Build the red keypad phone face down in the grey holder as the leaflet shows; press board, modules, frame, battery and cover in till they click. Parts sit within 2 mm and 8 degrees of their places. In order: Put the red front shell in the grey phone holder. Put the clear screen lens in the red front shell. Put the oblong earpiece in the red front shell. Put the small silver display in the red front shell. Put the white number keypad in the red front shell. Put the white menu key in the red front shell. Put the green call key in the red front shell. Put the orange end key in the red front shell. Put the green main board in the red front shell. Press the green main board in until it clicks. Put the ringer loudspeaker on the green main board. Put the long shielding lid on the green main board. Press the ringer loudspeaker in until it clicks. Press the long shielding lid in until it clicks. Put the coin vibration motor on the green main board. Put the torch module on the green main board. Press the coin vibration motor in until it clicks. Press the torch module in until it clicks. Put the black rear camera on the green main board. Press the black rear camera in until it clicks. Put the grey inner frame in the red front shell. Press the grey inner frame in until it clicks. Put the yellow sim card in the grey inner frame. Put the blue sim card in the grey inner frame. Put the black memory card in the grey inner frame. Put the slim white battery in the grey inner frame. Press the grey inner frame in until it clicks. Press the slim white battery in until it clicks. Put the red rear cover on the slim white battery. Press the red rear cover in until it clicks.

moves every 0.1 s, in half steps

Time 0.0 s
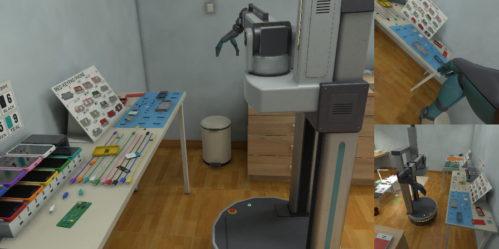C524 R550596699499600499400499507093t515490622i521603619m504605623r487605619l472601598e578547676

R498498498
Rm500499500
Ri498500500m500485501r500493502l500498501
Ri496500500m500461494r500464501l501481507
Ri495500500m501442477r501442485l504457503
Rm502448466r503438464l509439482
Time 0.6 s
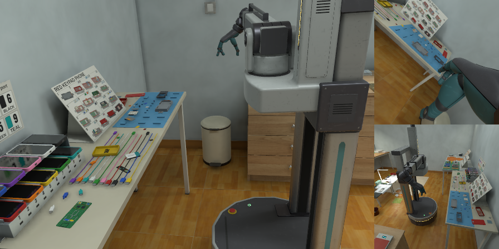C524 R550595699499600499400499507075t515490622i517603619m505557612r487559616l474572605e578547676

Rm502469470r504460461l509451468
Ri499500500r503483471l507473470
Rm501497493r501497489l503492483
Rr500499495
R494500511506504499500r500499497
